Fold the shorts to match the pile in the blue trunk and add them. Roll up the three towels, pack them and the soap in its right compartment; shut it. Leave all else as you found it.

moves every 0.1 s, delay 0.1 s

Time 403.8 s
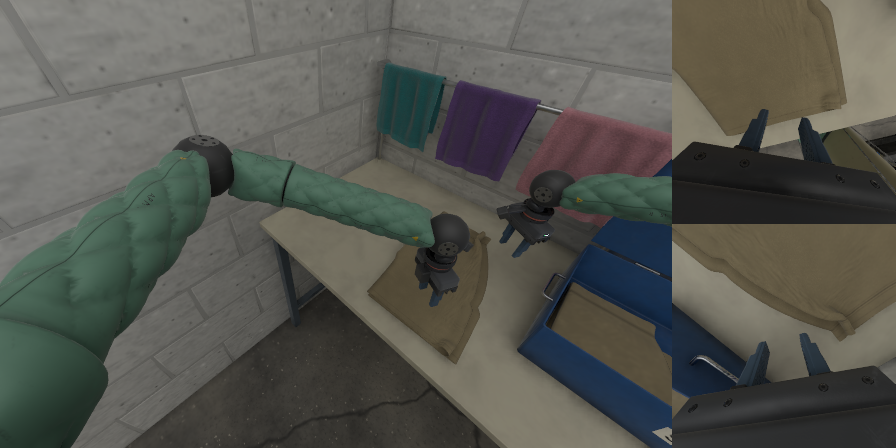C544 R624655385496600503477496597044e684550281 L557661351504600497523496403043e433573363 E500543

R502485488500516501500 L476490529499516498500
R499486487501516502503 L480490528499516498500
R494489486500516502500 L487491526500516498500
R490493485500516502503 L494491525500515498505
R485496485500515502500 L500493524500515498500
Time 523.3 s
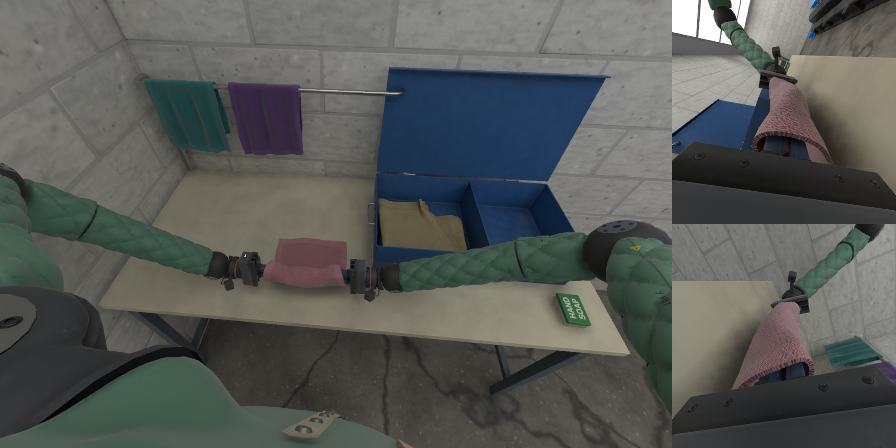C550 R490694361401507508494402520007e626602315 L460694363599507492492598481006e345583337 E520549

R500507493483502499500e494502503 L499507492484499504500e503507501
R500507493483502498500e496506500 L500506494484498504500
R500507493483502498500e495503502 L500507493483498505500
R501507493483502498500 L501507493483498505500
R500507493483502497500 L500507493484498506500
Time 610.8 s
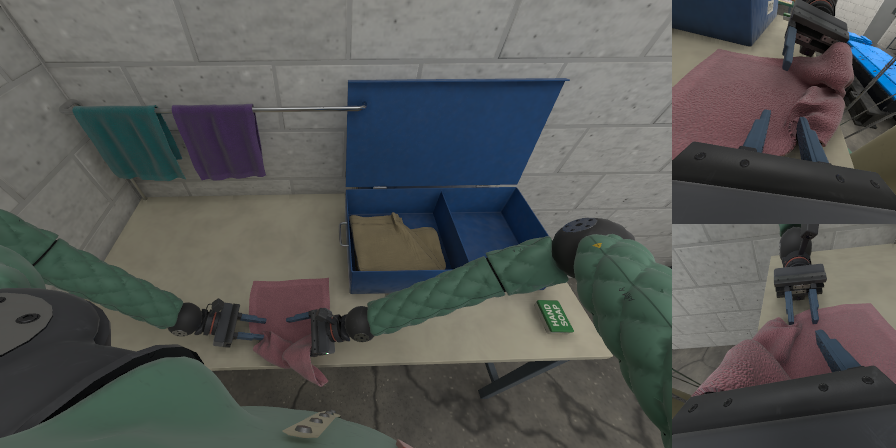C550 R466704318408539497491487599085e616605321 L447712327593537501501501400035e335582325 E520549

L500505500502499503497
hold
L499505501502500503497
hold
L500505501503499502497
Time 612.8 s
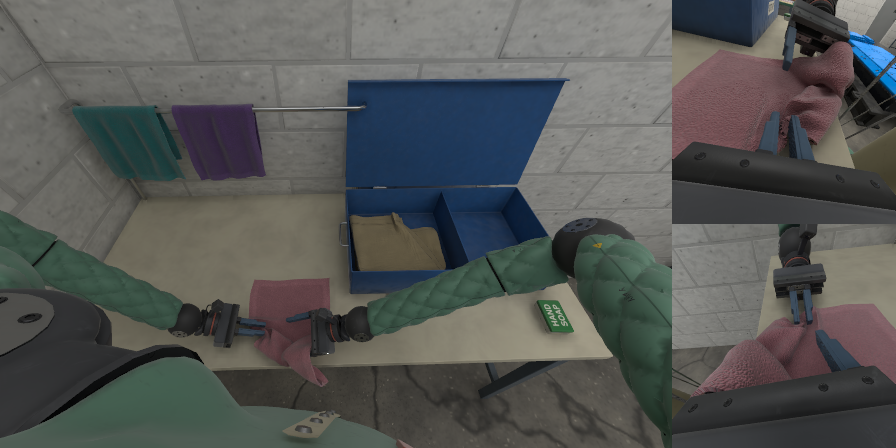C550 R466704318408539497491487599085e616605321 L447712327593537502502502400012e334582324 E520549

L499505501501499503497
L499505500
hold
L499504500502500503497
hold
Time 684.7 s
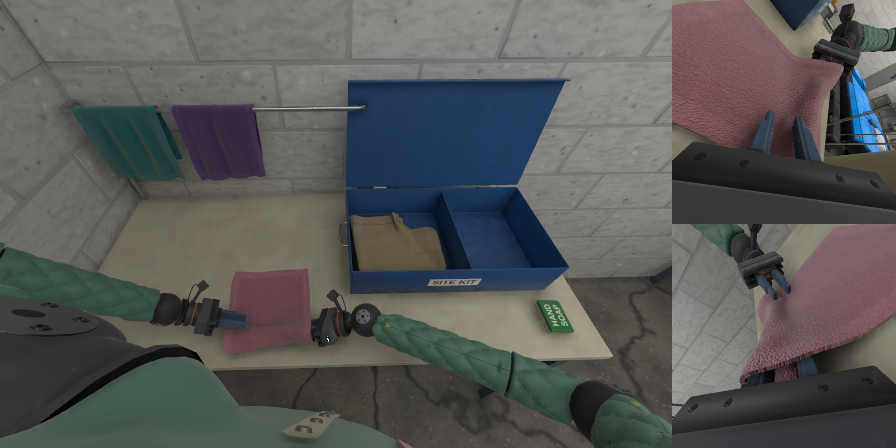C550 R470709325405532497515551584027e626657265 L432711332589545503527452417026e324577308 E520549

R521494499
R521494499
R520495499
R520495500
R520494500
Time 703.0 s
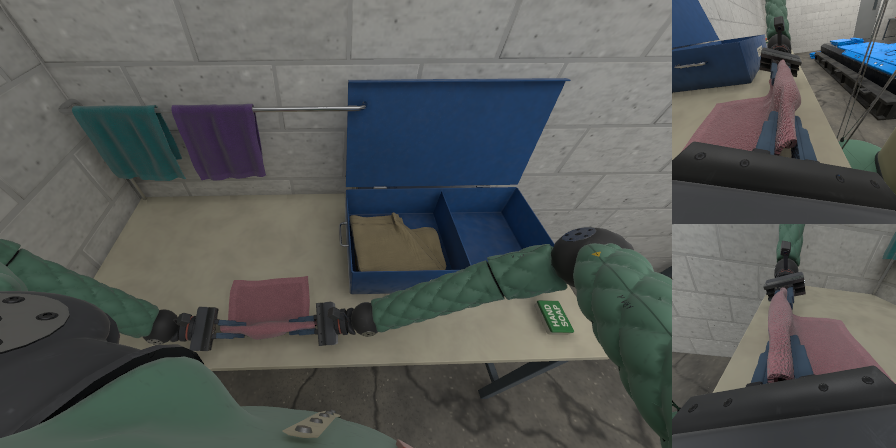C550 R467701325402518497490463593019e617609318 L436701323598518503496536407018e328577314 E520549

R500490506519498506497 L500490507520503495500
R500490506519498506500 L500490507520502495500
R500491506519498506497 L500490507520502496497
R500491506520498505500 L500491507520502496500
R500492505520499505500 L499492506520502497500
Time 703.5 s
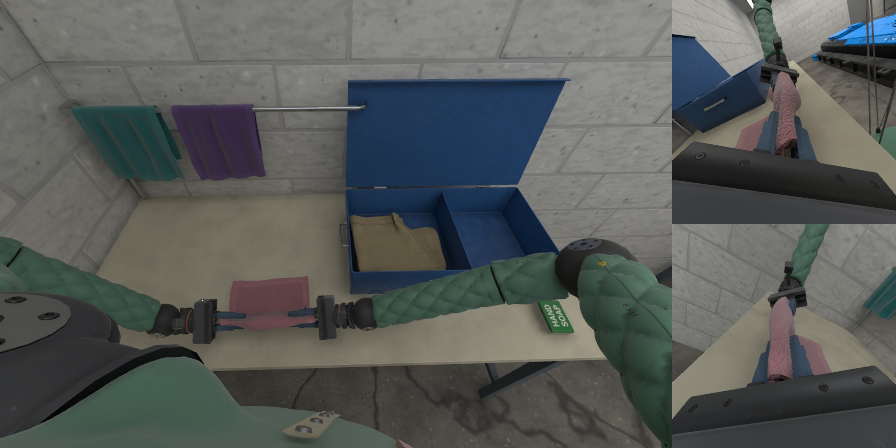C550 R467696329400508497492434575018e619613315 L436696327600509503497566425017e328578314 E520549

R500492505520499505500 L499493506520501497500
R500494504520499504497 L498493506520501497500
R500493505520499504500 L499493506520501497497
R500494504520500503497 L499494505521501498500
R500494504520500503500 L499494503521500498500
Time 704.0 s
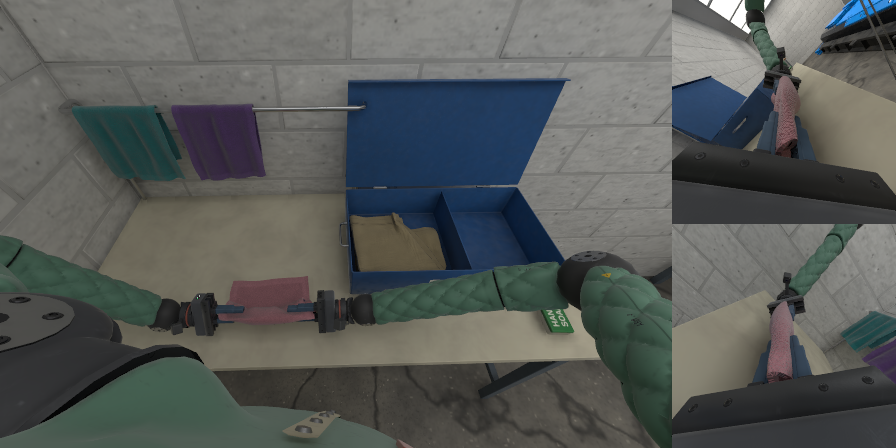C550 R466693332400502497496412547017e621617311 L436693331600503503499588453017e328578314 E520549

R501494503521500503497 L499494503521500499500
R501494503521500502500 L499494502521500499500
R500495501521500501500 L499495501520500500497
R500494500521500501500 L499495500520500500500
R500495499520500501500 L499495500520500501500
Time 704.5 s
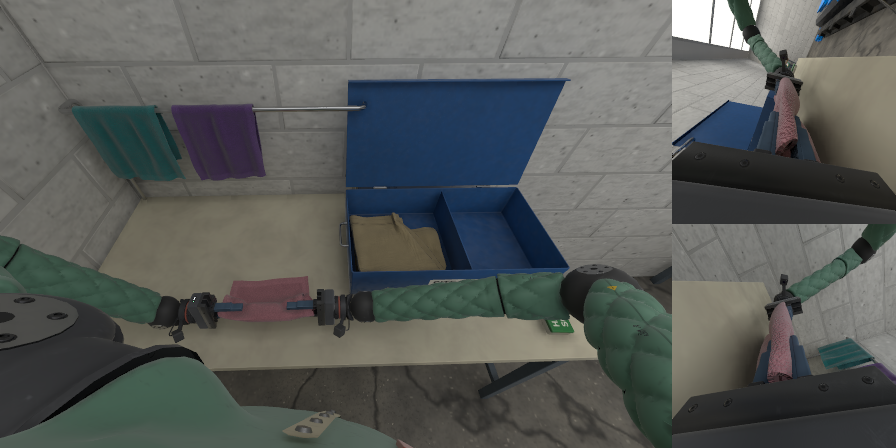C550 R466691334400501497499401512016e623622307 L435691333600500504500599488016e327578313 E520549

R501495500520500501497 L500494500521501501500
R501495500521499501500 L500494500521501501500
R501494500521500501500 L500495499521500500500e501499503
R500494500521500501500 L499495500521500500500
R500495499521500501500 L500495500521500501500
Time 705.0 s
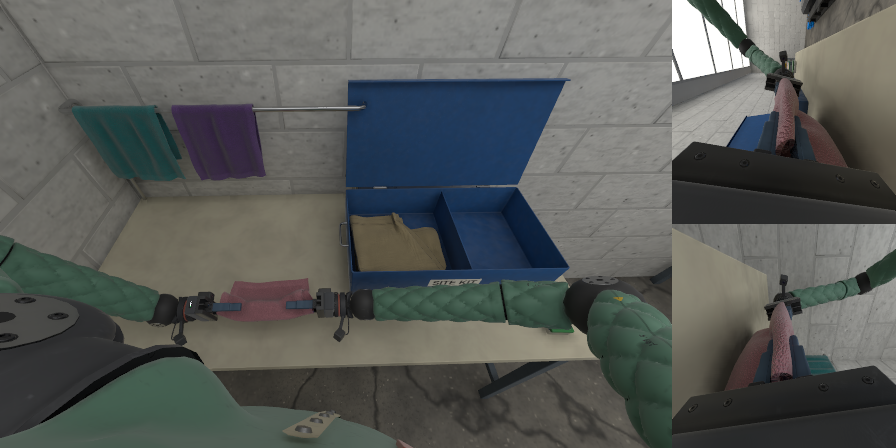C550 R466689334400500497501403476016e625626303 L435689333600500503499597524016e326576312 E520549

R500495500521500501500 L499495499521500501500
R501495499520500501500 L499495499520500501500
R501495500521500501500 L499495500521500501500
R501496499521500500500 L500495500521500501500
R500496499521500500500 L500495499521500500500
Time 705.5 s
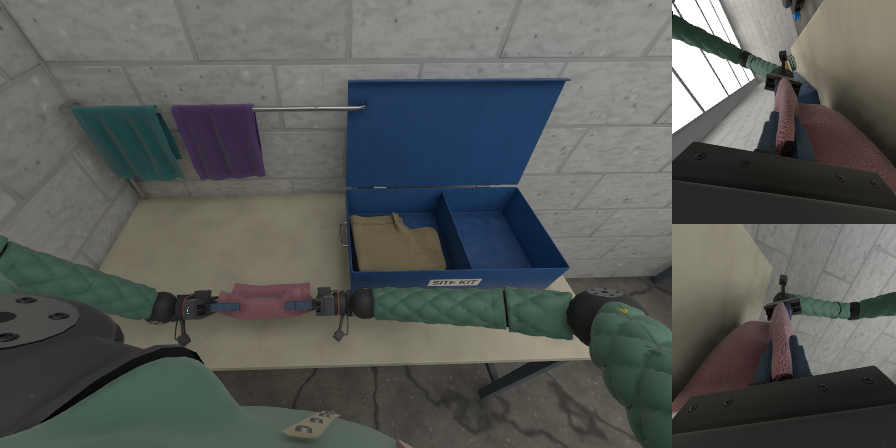C550 R465687335400500497502418442016e626630298 L435687334600500503498582558016e326575310 E520549

R500495499521500501500 L500495499521500500497
R500495499521500501500 L499496499521500501500
R501496499521500501500 L500496499521500501500
R501496499521500501500 L500496499521500501500
R501497499520500501500 L500497499520500501500
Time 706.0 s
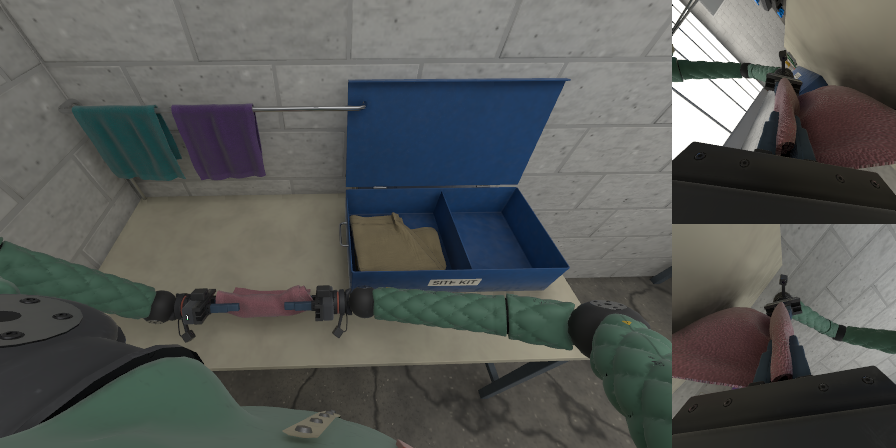C550 R465685335400500497503445417016e627634294 L434685334600500503497555583016e325574309 E520549

R501497499521500500500 L500497499521500501500
R501497499521500500500 L500497499521501501500
R501497499521500501500 L500497499521501501500
R501498499520500501500 L500498499520500501500
R501498499512500500500 L500498498512500500500
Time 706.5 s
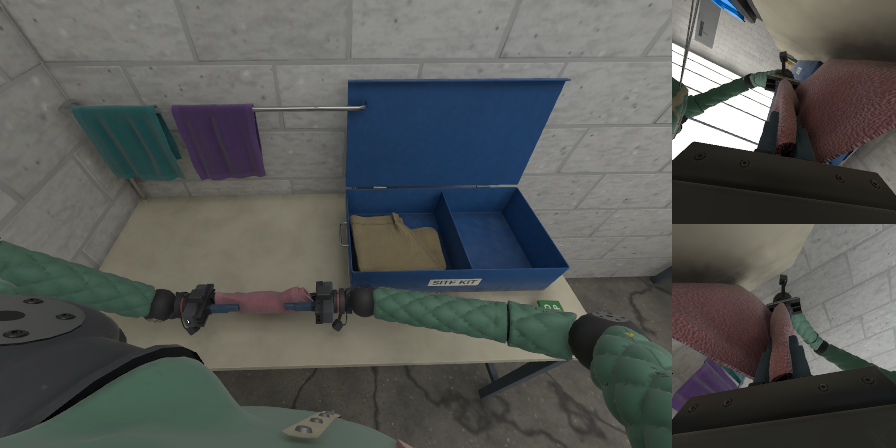C550 R465685335400500497503478402016e628637290 L434685334600500503497522598016e324573309 E520549

R501498499505500500500 L500498498505500500500
hold
hold
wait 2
R501498498509500500500 L500499499509500500500
R501498498517500500500 L500499499517500501500
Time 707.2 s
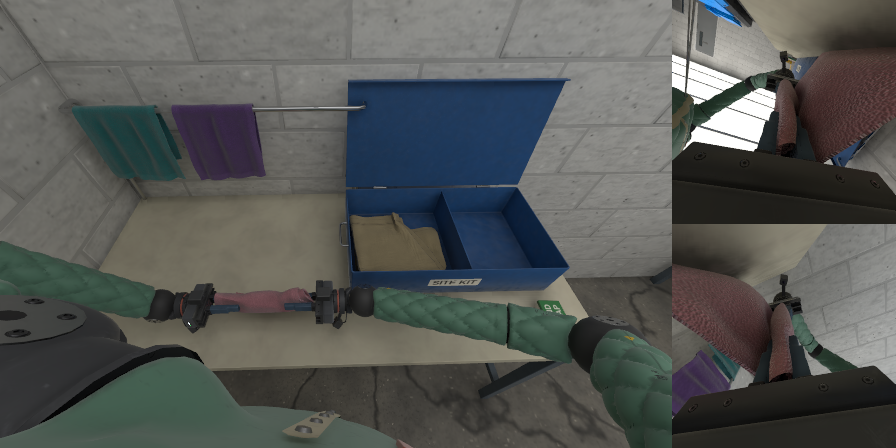C550 R465685335400500497503485401016e628639289 L434685334600500503497515599016e324573308 E520549

R501499498521500501500 L500498499521500501500
R501499498521500501500 L500498498521500501500
R501499498521500501500 L500499498521500501500
R501499498521500501500 L500499498521500501500
R501500498521501501500 L500499498521500500500
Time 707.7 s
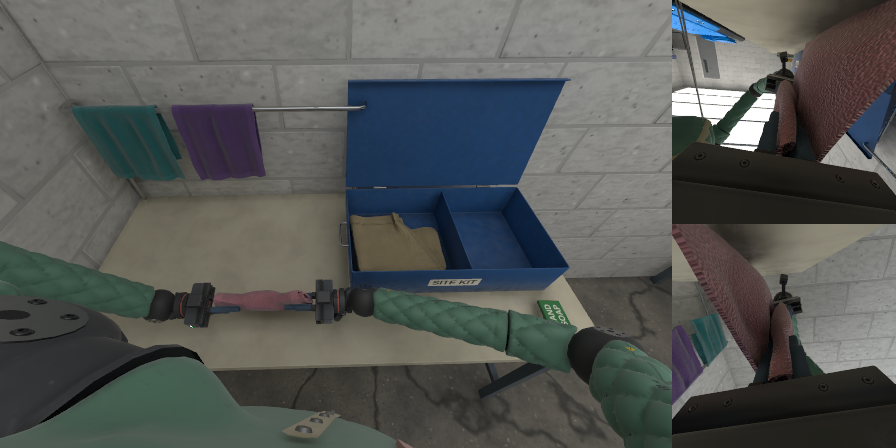C550 R465684335400500497503519402016e627643284 L434685334600500503497481598016e324574308 E520549

R501500498521501500500 L500499497521500500500e503503505
R501499497521500500500 L500499497521500501500
R501499497520500501500 L501499498520500501500
R501500497520500501500 L500500497520500501500
R501500497521500501500 L500500497521500501500
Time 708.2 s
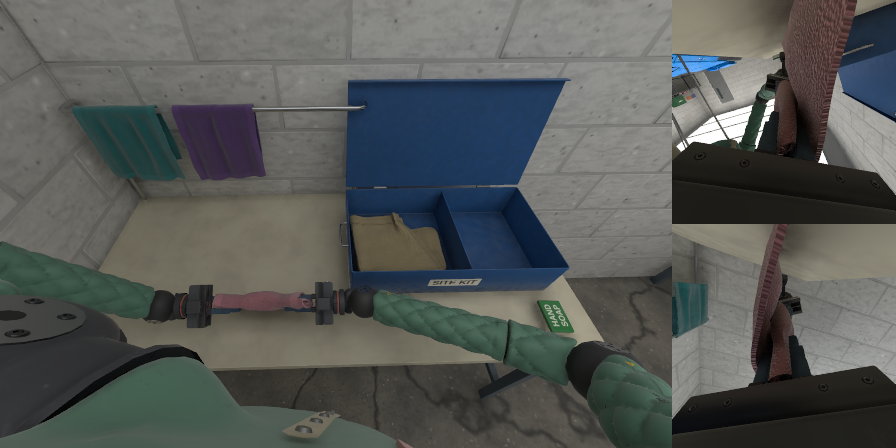C550 R465685334400500497503553415016e626648279 L434685334600500503497447585016e324574308 E520549

R501499498521500500500 L500499497521500501500
R501499497521501500500 L500500497521500501500
R501499497521500501500 L500500497521500500500
R501500497521500501500 L501500497521500500500
R501500498521500501500 L501499498521500501500
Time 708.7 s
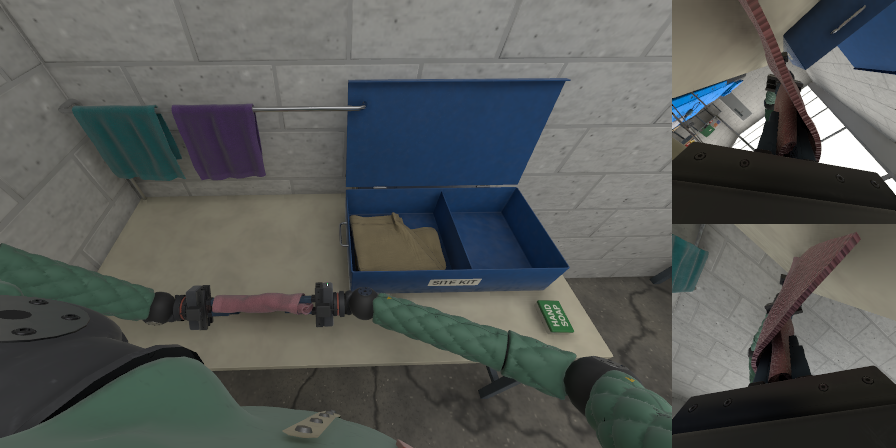C550 R465685334400500497502580440016e625652274 L434686333600500503498420560016e324574308 E520549

R501500498520501501500 L500500498521500501500
R501501498521500501500 L500501497521500501500
R501502497521500500500 L500502497521500501500
R501502498521500500500 L501502498521500501500
R501504497521500500500 L500504498521500502500
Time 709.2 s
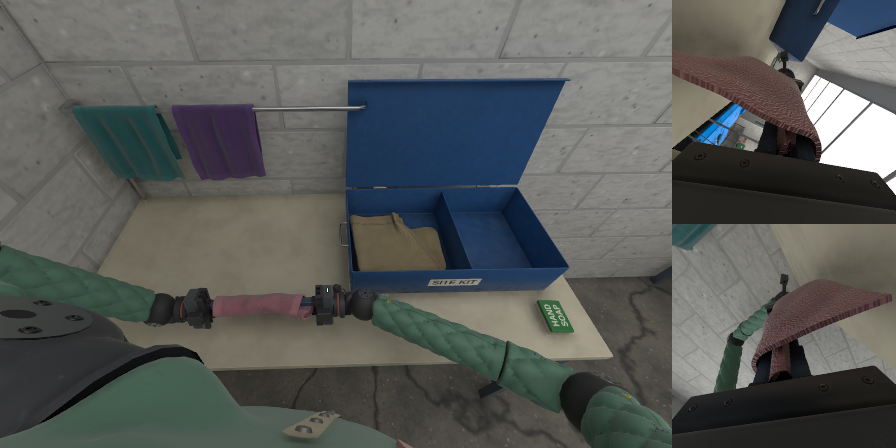C550 R465686333400500497501596473016e623657268 L434687332600500503500404527016e324575308 E520549

R501505498521500499500 L500505497520500502500
R501505498521500499500 L500505498520500502500
R501506498521500499500 L501506498521500502500
R501507497521500499500 L500507498521501503500
R501508498521500499497 L500508497521501503500
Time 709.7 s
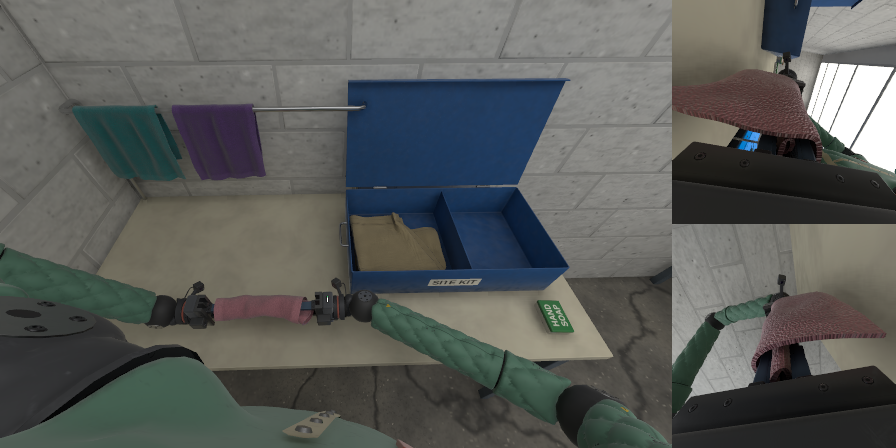C550 R465690333400503497502600509016e621661263 L434690332600502503502400491016e325577308 E520549

R501508498520500498500 L500507498521501503500
R501508498520499498500e495503500 L500507497520501503500
R501508497520499498500 L500508497520501504500e503504504
R501508496520499498500 L501509497520501504500
R501508496521498498500 L501508497521501504500
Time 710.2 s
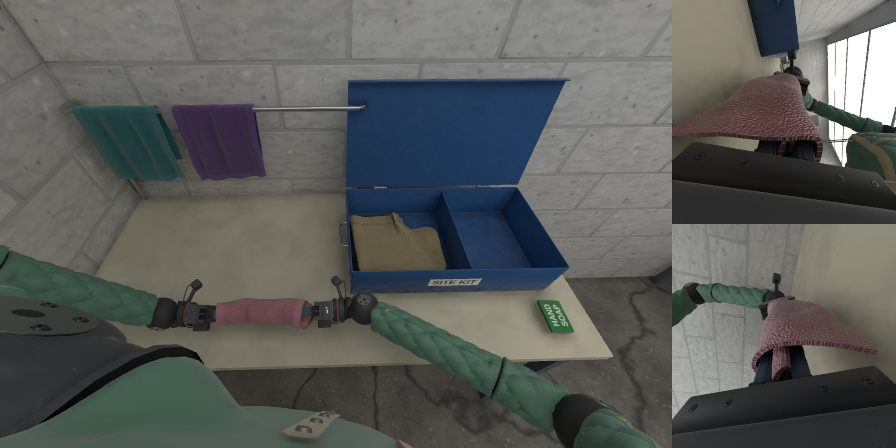C550 R465695332400507497505590543015e619663260 L434695331600507503507410457016e325579308 E520549

R501508496521498497500 L501508496521502504500
R500508496521498497500 L500508495520502504500
R501508495520498497500 L500508495519503505500
R501509494520497496500 L501509494520503506500
R501509492519497495500 L501509493520503506500
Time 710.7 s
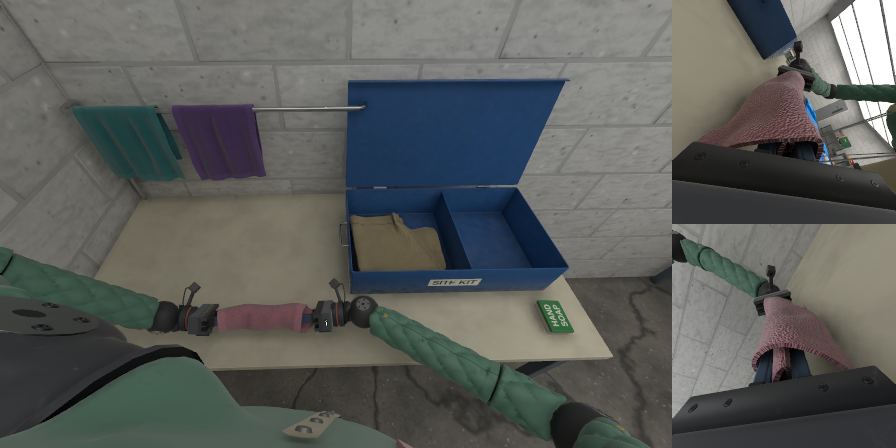C550 R465700331401513497507568573015e618665257 L434700330599513503511431428016e326580308 E520549

R501510491519497494500 L500510491518503507500
R501510491519497494500 L500510490518504508500
R501510491518496493500 L500510490518504508500
R501510489518495493500 L500510490518504508500
R502509490517495493500 L500510490517504508500
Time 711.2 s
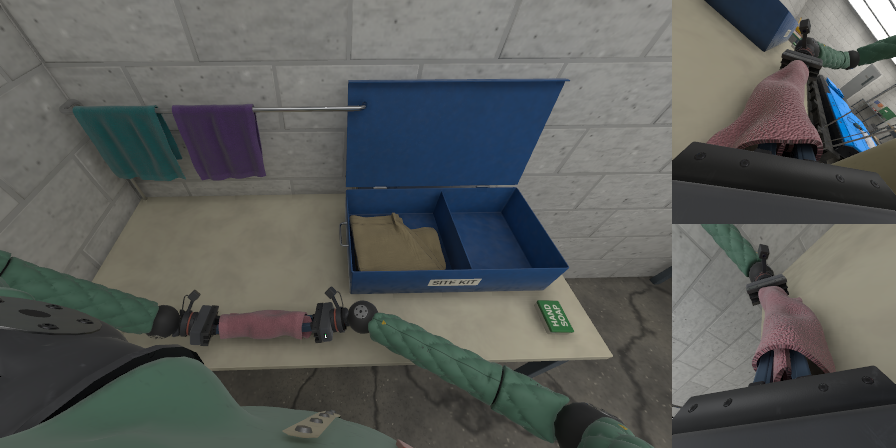C550 R465706327403524497507540591015e620664257 L434705326597524503513460409016e325581307 E520549

R501506493511497495500 L501506493511503506500
R501502497505499498500
hold
hold
hold
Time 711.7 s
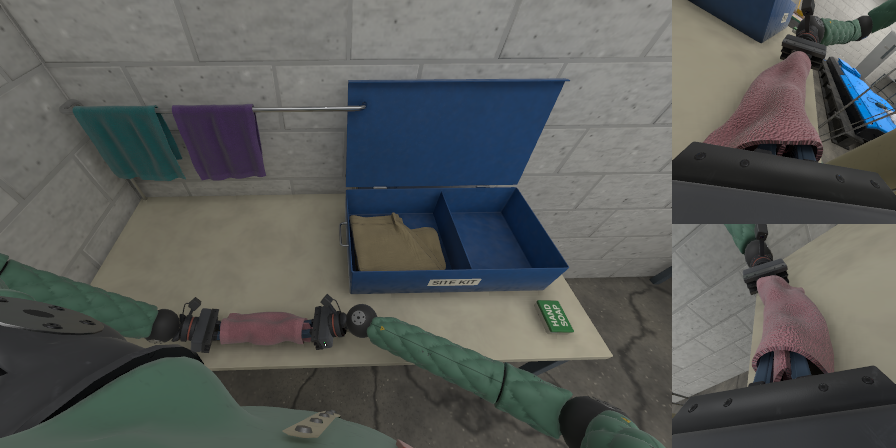C550 R466709324405531497505524597015e621662259 L434709323595531503511476404016e325580307 E520549

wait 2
R501499501500500500500
R501499504500500500519
R501500505
R502500504
R508498502
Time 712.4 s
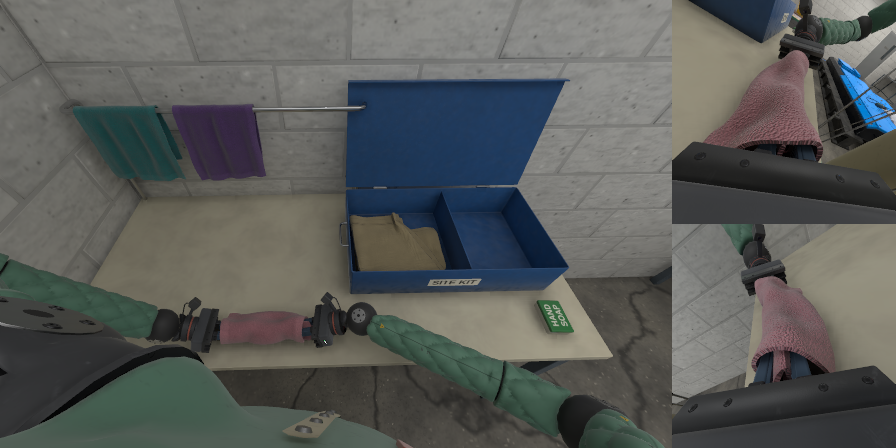C550 R466709326405531497505525597015e621662260 L434709323595531503511475404016e325580307 E520549

R514496500
R518495500
R519495500
R519495500
R518495499
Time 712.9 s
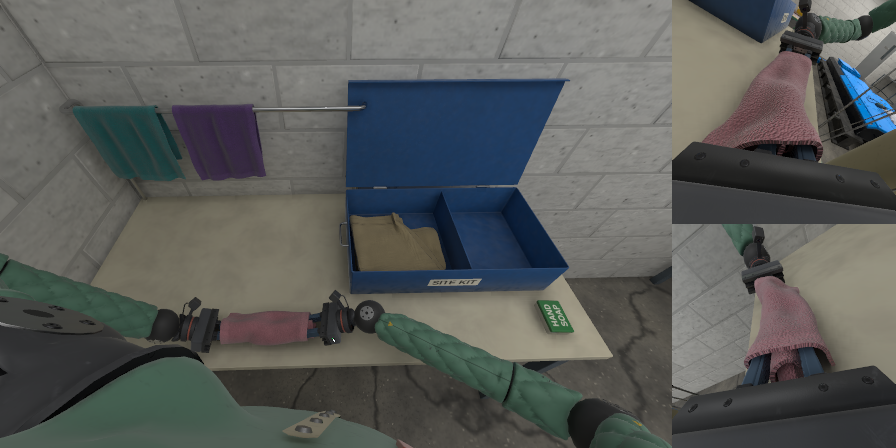C550 R472708327405531497505525597034e625661258 L434709323595531503511476404016e325580307 E520549

R518495499
R518495499
R518495499
R519496500
R519495500
